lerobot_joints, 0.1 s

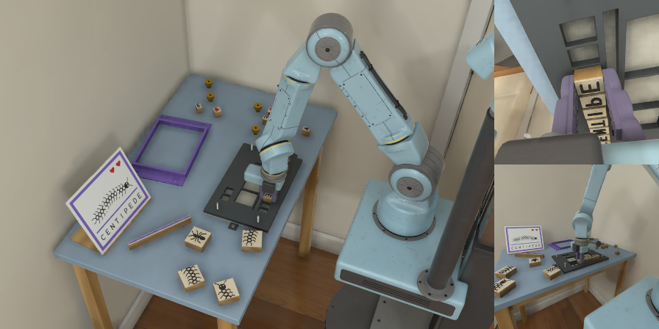R joints 4 34 18 135 -44 18 -45, 412 67 32, 0 0 -100, 100 1 0, 23. Torso joints 461. Base. Camera 34 1140 1331, 27 -64 -72, -92 -39 0
{"j1.pos": 3.7, "j2.pos": 34.0, "j3.pos": 17.7, "j4.pos": 135.1, "j5.pos": -44.4, "j6.pos": 17.9, "j7.pos": -44.9, "grip.pos": 32, "t1.pos": 460.7, "forward.pos": 0.0, "left.pos": 0.0, "turn_left.pos": 0.0}

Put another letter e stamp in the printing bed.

{"j1.pos": 3.6, "j2.pos": 34.1, "j3.pos": 17.6, "j4.pos": 135.1, "j5.pos": -44.6, "j6.pos": 17.7, "j7.pos": -45.1, "grip.pos": 46, "t1.pos": 460.5, "forward.pos": 0.0, "left.pos": 0.0, "turn_left.pos": 0.0}
